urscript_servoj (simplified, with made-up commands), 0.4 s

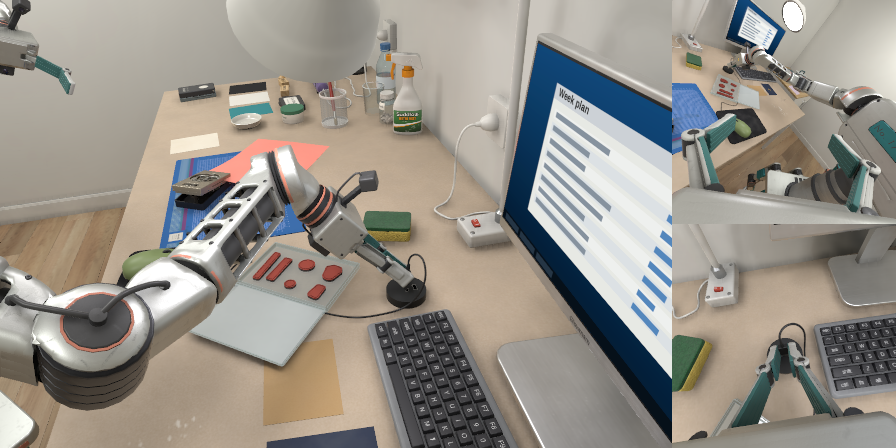R joints 47 54 -37 81 52 -90 -93, 685 -656 54, 43 -51 -75, -71 -70 7, 15. L joints 62 23 -30 90 -98 106 -57, 529 35 337, -31 -91 -29, -89 17 43, 144. Torso joints 233. Camera 100 -976 582, 67 51 -54, 57 -82 -7
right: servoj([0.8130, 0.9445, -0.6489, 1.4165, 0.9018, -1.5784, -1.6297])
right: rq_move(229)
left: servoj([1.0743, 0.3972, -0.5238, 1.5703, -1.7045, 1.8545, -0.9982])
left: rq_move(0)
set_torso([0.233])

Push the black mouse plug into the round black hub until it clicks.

right: servoj([0.8063, 0.9411, -0.6532, 1.4080, 0.8903, -1.5607, -1.6315])
right: rq_move(255)
left: servoj([1.0747, 0.3968, -0.5243, 1.5693, -1.7046, 1.8545, -0.9985])
